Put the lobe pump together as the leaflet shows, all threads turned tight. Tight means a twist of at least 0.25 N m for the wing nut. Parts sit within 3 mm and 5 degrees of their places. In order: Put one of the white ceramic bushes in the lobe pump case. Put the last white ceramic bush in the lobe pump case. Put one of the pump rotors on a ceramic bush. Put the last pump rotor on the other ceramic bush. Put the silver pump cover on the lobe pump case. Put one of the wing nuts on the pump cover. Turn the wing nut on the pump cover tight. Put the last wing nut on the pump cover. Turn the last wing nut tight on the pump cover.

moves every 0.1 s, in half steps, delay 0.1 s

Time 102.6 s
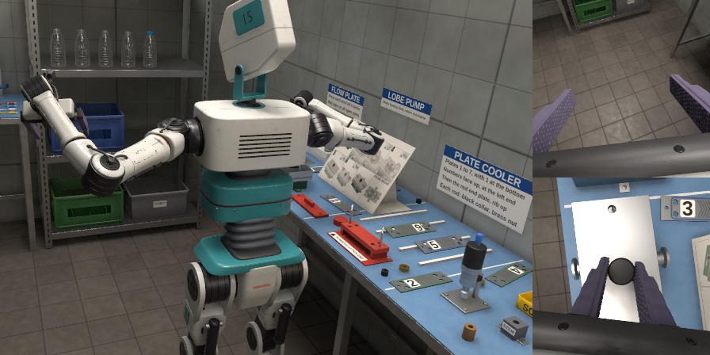C521 R540675779493592539598500517033e606639719 L356629635495566575598490516128e411623546

R501492508502500499500
hold
R499494496
R499498496
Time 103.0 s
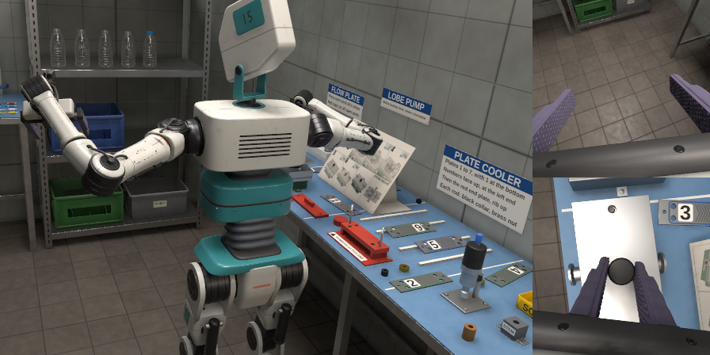C521 R540675780494592539598499517033e606639719 L356629635495566575598490516128e411623546

R499500498
R501498497
R501498497
R499498498
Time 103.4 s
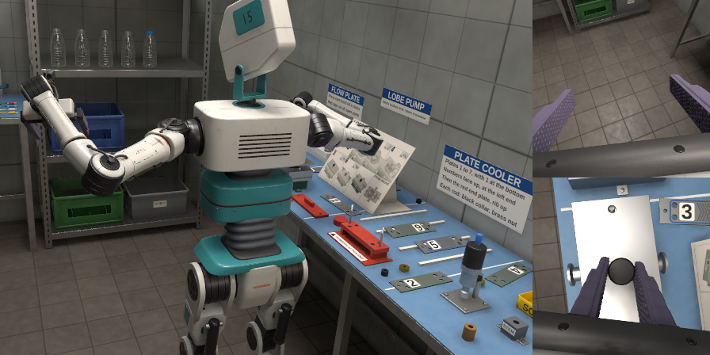C521 R540677780494592539598500517033e606640719 L356629635495566575598490516128e411623546

R499498498
R499502498
hold
hold
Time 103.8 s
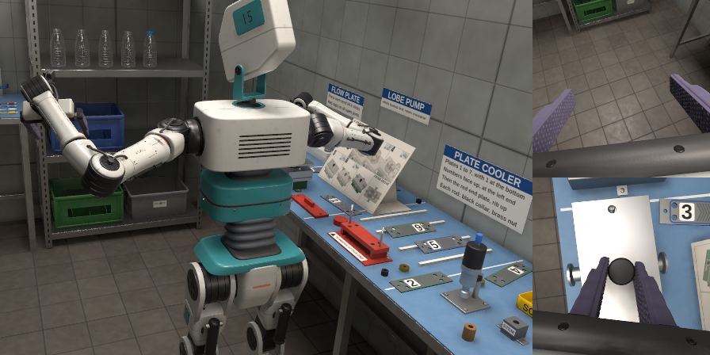C521 R540677780493592540598499517033e606640718 L356629635495566575598490516128e411623546

R499488492
R498476484500500500500
R496472474
R495478461
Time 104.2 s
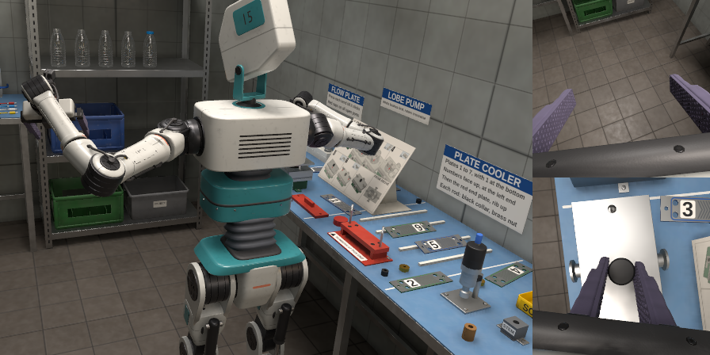C521 R540674777494592539598499517033e607639718 L356629635495566575598490516128e411623546

R497488454
R497490456
R496490463
R497490471
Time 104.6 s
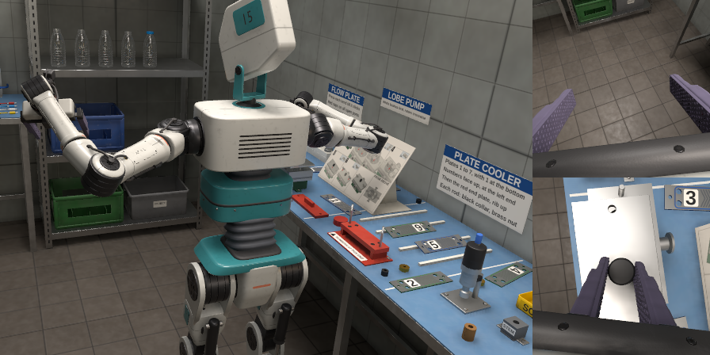C521 R539674769494592539598500517033e609636716 L356629635495566575598490516128e411623546

R498490484
hold
hold
hold
R502492510
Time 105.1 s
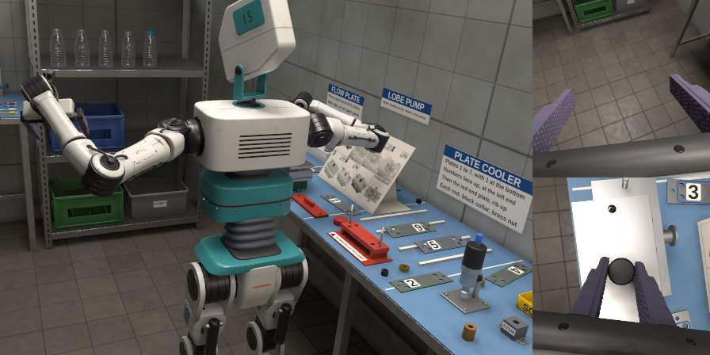C521 R539674766494592539598499517033e610635715 L356629635495566575598490516128e411623546

R503492523
R504494531
R503494535
R505492535
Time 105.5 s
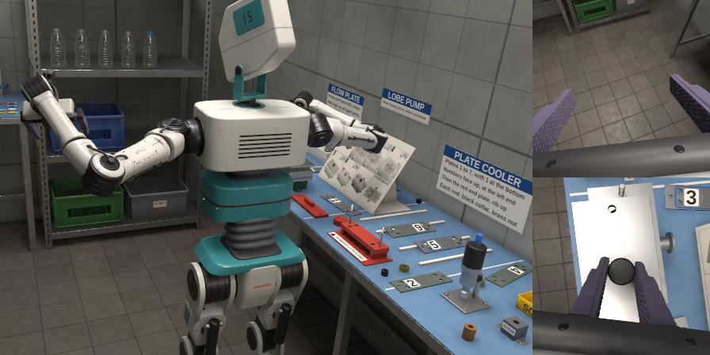C521 R539674772493592539598500518033e608637717 L356629635495566575598490516128e411623546

R505492533
R504492526
R502492516500500500500
R500490506
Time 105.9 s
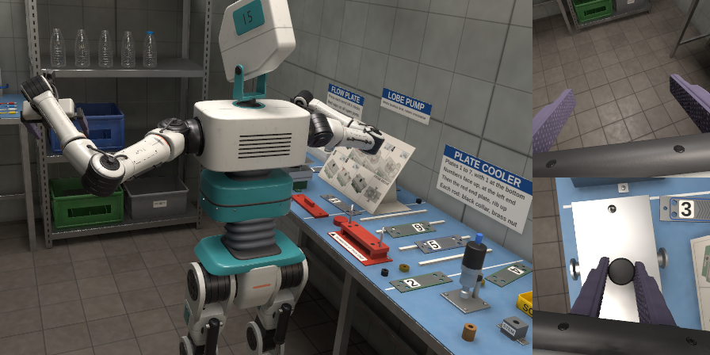C521 R540675778494592539598500518033e607639718 L356629635495566575598490516128e411623546

R500490500
R499496498
R501500497
R501500497
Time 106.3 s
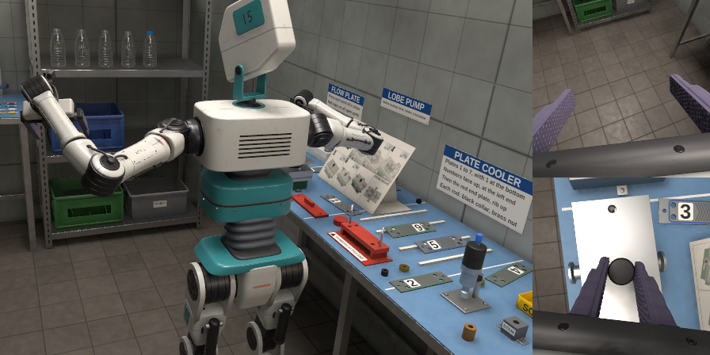C521 R540675780493592539598500518033e606639719 L356629635495566575598490516128e411623546

R501496497
R499496496
R499498496
R499500498
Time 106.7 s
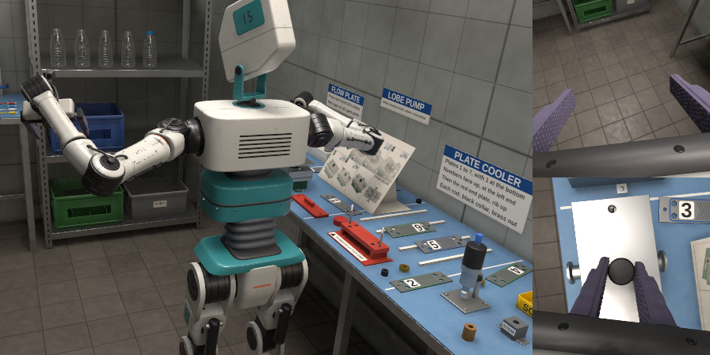C521 R540677779494592539598500517033e607639718 L356629635495566575598490516128e411623546

R499502498
hold
hold
R499488492500500500500
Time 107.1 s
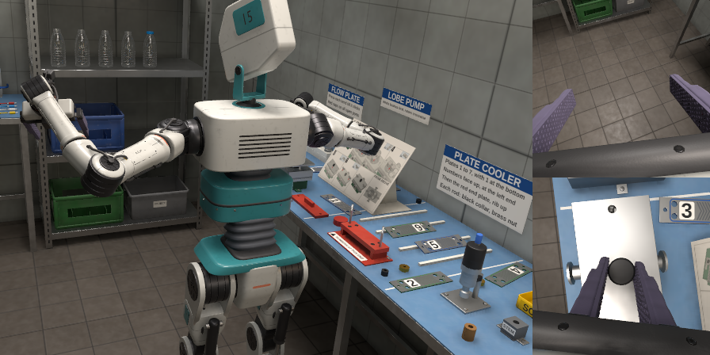C521 R540677779493592539598500517033e607639718 L356629635495566575598490516128e411623546

R498476486
R498472473503500501500
R495478461
R496488452
